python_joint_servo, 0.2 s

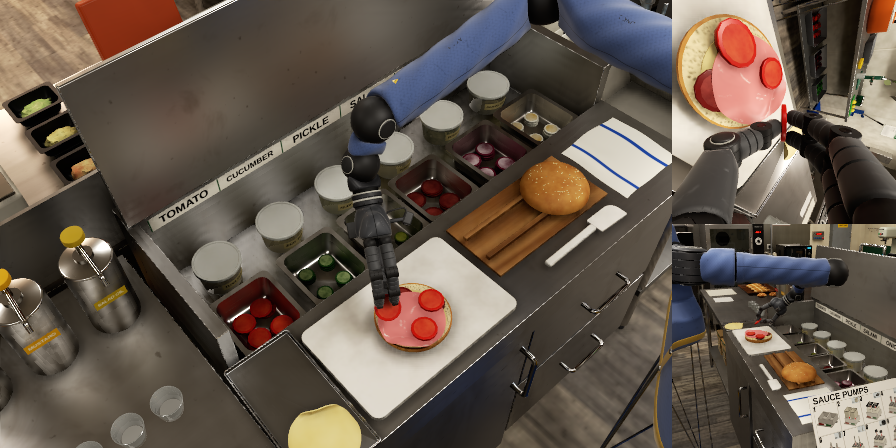R joints 86 40 -102 100 -49 39 35, 663 -9 219, -43 66 -62, -34 51 79, 3, tips 0 -14 177, 15 12 178, -15 12 179. Torso joints 789. Base. Camera 379 702 1369, 30 -57 -77, -92 -39 -7
arm.servo_j([1.499, 0.691, -1.778, 1.742, -0.852, 0.688, 0.617])
arm.gripper.move(0.003)
arm.move_thumb(0.000, -0.014, 0.177)
arm.move_index(0.015, 0.012, 0.178)
arm.move_middle(-0.015, 0.012, 0.179)
torso.move(0.789)
base.move(0.000, 0.000, 0.000)

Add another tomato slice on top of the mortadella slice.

arm.servo_j([1.465, 0.703, -1.783, 1.757, -0.840, 0.674, 0.602])
arm.gripper.move(0.000)
arm.move_thumb(0.000, -0.011, 0.175)
arm.move_index(0.015, 0.010, 0.178)
arm.move_middle(-0.015, 0.009, 0.178)
